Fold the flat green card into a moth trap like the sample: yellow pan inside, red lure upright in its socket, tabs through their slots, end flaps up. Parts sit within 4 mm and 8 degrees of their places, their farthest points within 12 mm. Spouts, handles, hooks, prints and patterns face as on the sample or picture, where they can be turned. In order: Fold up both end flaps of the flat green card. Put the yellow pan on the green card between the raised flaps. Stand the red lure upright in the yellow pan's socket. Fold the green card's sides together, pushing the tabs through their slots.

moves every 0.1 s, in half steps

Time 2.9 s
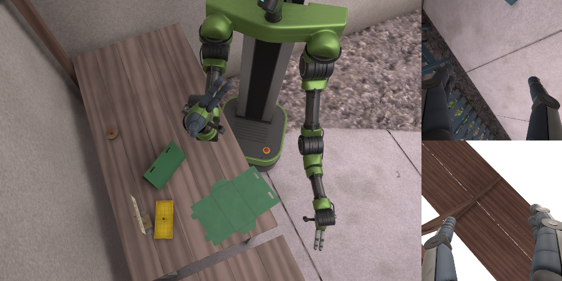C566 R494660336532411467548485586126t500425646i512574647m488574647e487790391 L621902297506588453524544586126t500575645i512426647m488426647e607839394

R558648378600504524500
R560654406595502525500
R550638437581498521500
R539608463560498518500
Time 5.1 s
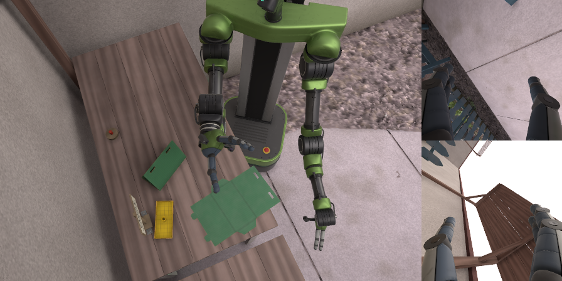C566 R507693315543458420556443560126t500425646i512574647m488574647e493789391 L622901297506588453524544586126t500575645i512426647m488426647e607839395

R498474503e500476500 L499474502e500472496
R498466503e500468500 L499466502e500464496
R498458503e500458500 L499458502e500454496
R498450503e500450500 L499448502e500446496
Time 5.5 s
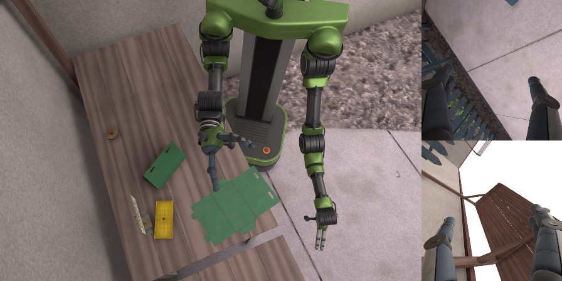C566 R507687315543458420556443560126t500425646i512574647m488574647e493785391 L622896297506588453524544586126t500575645i512426647m488426647e607835395

R498442503e500442500 L499440502e499442497
R500434504e499436497 L499432502e499442497
R500434504e499436497 L499434502e499442497
R500436504e499438497 L499436502e499442497
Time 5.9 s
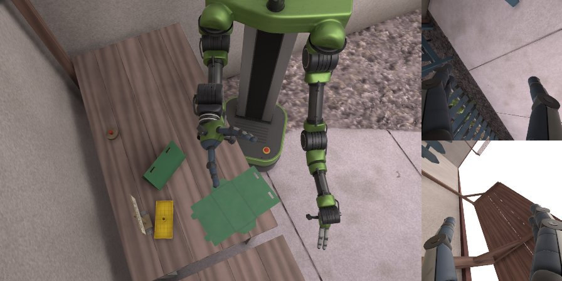C566 R507677315543458420556443560126t500425646i512574647m488574647e493775391 L622886297506588453524544586126t500575645i512426647m488426647e607826395

R498442503e498442499 L499440502e499442497
R498442503e498444499 L499442502e499442497
R498444503e498444499 L499442502e499442497
R498444503e500446500 L501444503e499442497
